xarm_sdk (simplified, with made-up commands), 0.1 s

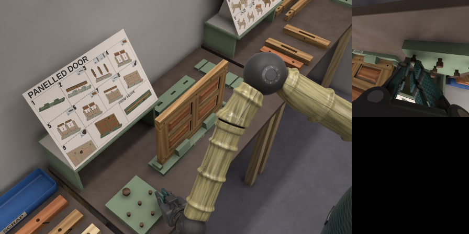R 680 186 63, 74 -36 -57, 44 90 0, 12. Camera 285 661 1187, 38 -54 -75, -81 -58 0
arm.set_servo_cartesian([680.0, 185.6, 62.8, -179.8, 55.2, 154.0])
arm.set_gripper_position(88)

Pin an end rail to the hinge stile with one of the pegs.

arm.set_servo_cartesian([680.1, 185.6, 72.6, -179.8, 55.2, 154.0])
arm.set_gripper_position(0)
